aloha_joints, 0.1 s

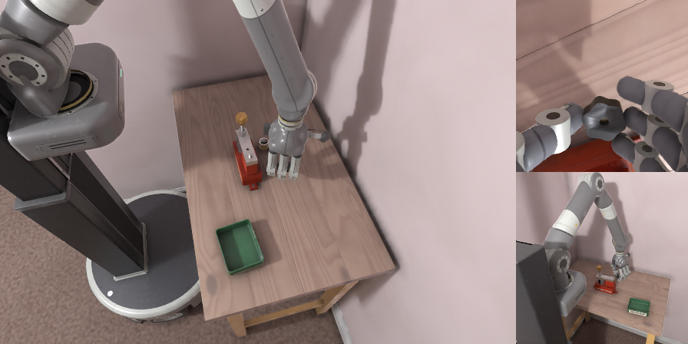R joints 6 46 -9 111 8 29 82, 541 -118 74, -1 0 -100, -44 -90 0, 35, tips 0 -28 176, 30 22 177, 0 30 179, -30 22 178. Torso joints 866. Camera 342 -594 798, 14 54 -83, 97 -25 0
[0.104, 0.803, -0.162, 1.933, 0.148, 0.509, 1.429, 0.23, 0.000, -0.028, 0.176, 0.030, 0.022, 0.177, 0.000, 0.030, 0.179, -0.030, 0.022, 0.178, 0.866]

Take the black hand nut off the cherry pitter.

[0.124, 0.886, -0.138, 1.904, 0.190, 0.429, 1.430, 0.13, 0.000, -0.026, 0.175, 0.030, 0.023, 0.177, 0.000, 0.023, 0.178, -0.030, 0.022, 0.178, 0.866]
